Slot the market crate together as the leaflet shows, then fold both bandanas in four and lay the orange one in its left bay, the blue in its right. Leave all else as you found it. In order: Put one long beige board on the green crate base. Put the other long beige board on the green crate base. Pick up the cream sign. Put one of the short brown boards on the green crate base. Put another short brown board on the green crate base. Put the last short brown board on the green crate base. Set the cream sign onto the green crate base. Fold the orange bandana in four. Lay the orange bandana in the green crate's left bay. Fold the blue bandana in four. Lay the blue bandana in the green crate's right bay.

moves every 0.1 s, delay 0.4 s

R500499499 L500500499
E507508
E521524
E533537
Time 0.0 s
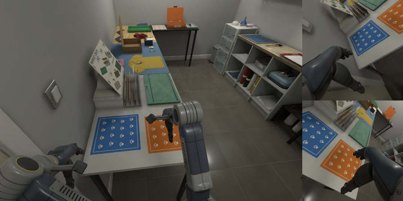C541 R517628343500600500487500599096t515488623i521606624m504606625r487607622l472604602e535635268 L434627300500600500513500401096t515512623i521394624m504394625r487393622l472396602e493618252 E492541

E532536
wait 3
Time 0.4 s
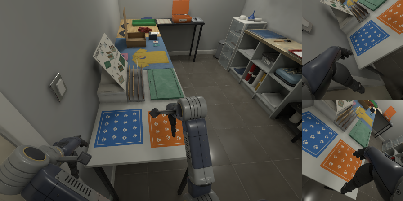C544 R523627342500600500492500600096t515488623i521606624m504606625r487607622l472604602e537633267 L438626303500600500509500400096t515512623i521394624m504394625r487393622l472396602e495616252 E495544

hold
hold
hold
hold
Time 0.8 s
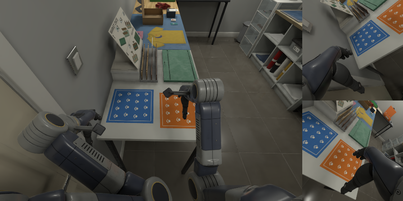C550 R533624341500600500501500600096t515488623i521606624m504606625r487607622l472604602e541631264 L445623309500600500500500400096t515512623i521394624m504394625r487393622l472396602e497614253 E500550

B500498501
B500494504
B499487508
B498479512
B498472516
B499466519
B498460523
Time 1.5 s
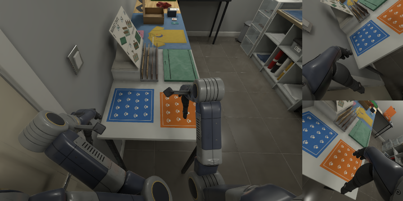C550 R534624341500600500501500600096t515488623i521606624m504606625r487607622l472604602e542630264 L446623310500600500499500400096t515512623i521394624m504394625r487393622l472396602e498614253 E500550

B498455527
B498450530
B498445532
B497441534
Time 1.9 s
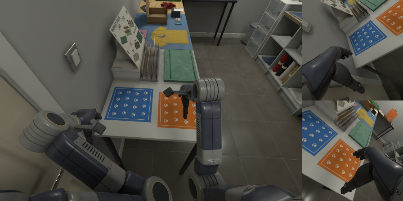C550 R534624341500600500501500600096t515488623i521606624m504606625r487607622l472604602e542630265 L446623310500600500499500400096t515512623i521394624m504394625r487393622l472396602e498614254 E500550

B498438536
B498435538
B498433539
B497432539
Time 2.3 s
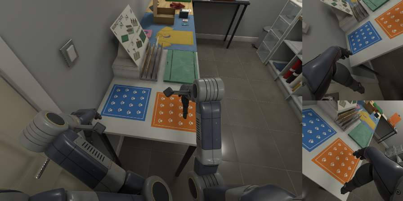C550 R534624341500600500501500600096t515488623i521606624m504606625r487607622l472604602e542630264 L446623310500600500499500400096t515512623i521394624m504394625r487393622l472396602e498614254 E500550

L500499499 B497432539
B498432540
B498433539
B498436538
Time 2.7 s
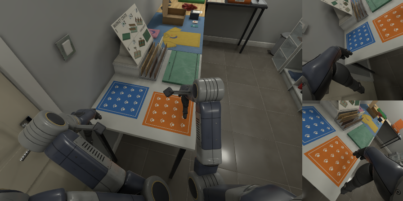C550 R534624341500600500501500600096t515488623i521606624m504606625r487607622l472604602e541630265 L446623310500600500499500400096t515512623i521394624m504394625r487393622l472396602e497614254 E500550

B498439536
B498441534
B497445532
B498450529
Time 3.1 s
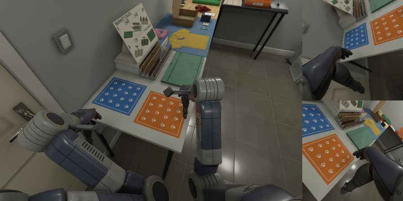C550 R534624341500600500501500600096t515488623i521606624m504606625r487607622l472604602e544630265 L445623310500600500499500400096t515512623i521394624m504394625r487393622l472396602e500614254 E500550

B498455526
B498461523
B498467519
B499474515
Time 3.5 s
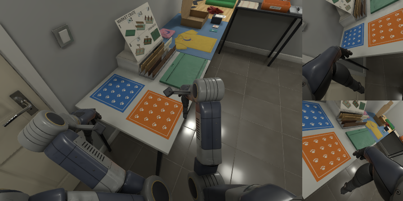C550 R534624341499600500501500600096t515488623i521606624m504606625r487607622l472604602e541630264 L445623310500600500499500400096t515512623i521394624m504394625r487393622l472396602e497614254 E500550

B499480512
B499487508
hold
B501495506
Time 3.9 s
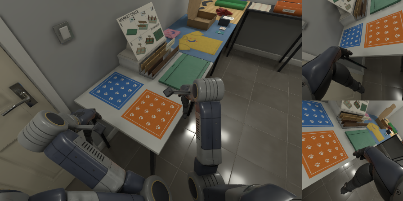C550 R533624341499600500501500600096t515488623i521606624m504606625r487607622l472604602e540630264 L445623310500600500499500400096t515512623i521394624m504394625r487393622l472396602e496614254 E500550

B503486517
B505474532
B507463545
B509454555
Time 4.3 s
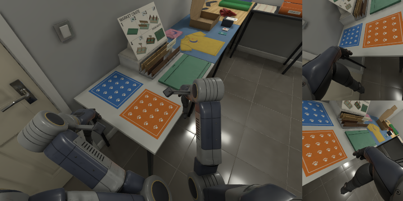C550 R533624341499600500501500600096t515488623i521606624m504606625r487607622l472604602e540630264 L445623310500600500499500400096t515512623i521394624m504394625r487393622l472396602e496614254 E500550

B511447564
B513442570
R498500500 B514440573
B513441572
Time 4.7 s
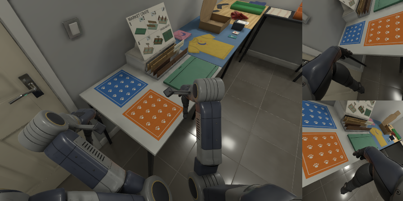C550 R535624341500600500501500600096t515488623i521606624m504606625r487607622l472604602e543630265 L446623310500600500499500400096t515512623i521394624m504394625r487393622l472396602e499614254 E500550

B512444569
B511449563
B510457554
B507466542
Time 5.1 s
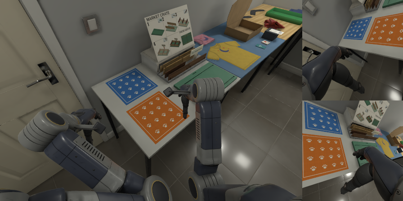C550 R534624341500600500501500600096t515488623i521606624m504606625r487607622l472604602e543630267 L446623310500600500499500400096t515512623i521394624m504394625r487393622l472396602e500614255 E500550

B504476529
B502488515
B501495505
B502495502
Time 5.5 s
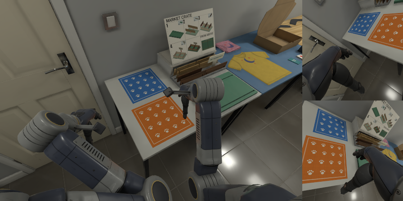C550 R533624341499600500501500600096t515488623i521606624m504606625r487607622l472604602e540630265 L445623310500600500499500400096t515512623i521394624m504394625r487393622l472396602e496614254 E500550

B503489504
B505482506
B507476508
B509470510
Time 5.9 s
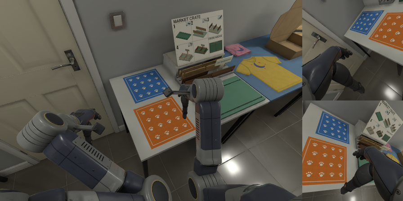C550 R533624340499600500501500600096t515488623i521606624m504606625r487607622l472604602e540630264 L445623309500600500499500400096t515512623i521394624m504394625r487393622l472396602e496614254 E500550

B511465512
B512460515
B513456517
B515451518
